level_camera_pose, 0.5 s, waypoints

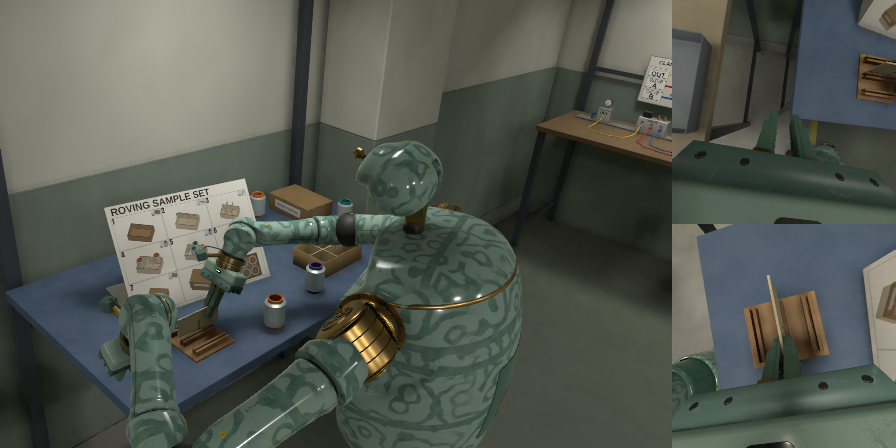R -243 866 1224, -33 87 -37, -75 0 66, 2. L -328 769 877, -35 87 36, 71 0 70, 18. Base. Camera 937, 4 44 90, 100 -9 0
R439716556467587463425500566002 L418692469465587536571500570018 B500500500

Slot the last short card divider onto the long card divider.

R452702573460587472442500582000
